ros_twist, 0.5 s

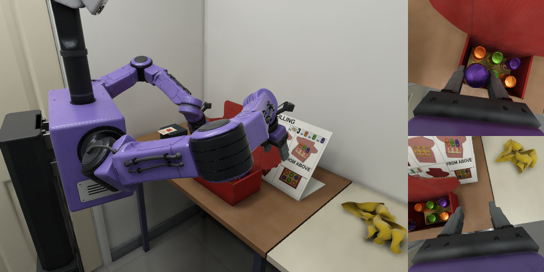R 580 -228 1134, 49 10 -86, 21 -98 0, 58. L 499 87 1040, 45 15 -88, 34 -94 0, 52. Base. Camera 10 -817 1565, 42 80 -43, 89 -46 1

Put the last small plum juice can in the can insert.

right_twist: {linear: {x: 0.000, y: 0.000, z: 0.000}, angular: {x: 0.00, y: 0.00, z: 0.00}}
right_gripper: {position: 0.058}
left_twist: {linear: {x: 0.012, y: 0.002, z: -0.063}, angular: {x: 0.00, y: 0.00, z: 0.00}}
left_gripper: {position: 0.042}
cmd_vel: {linear: {x: 0.000, y: 0.000}, angular: {z: 0.000}}
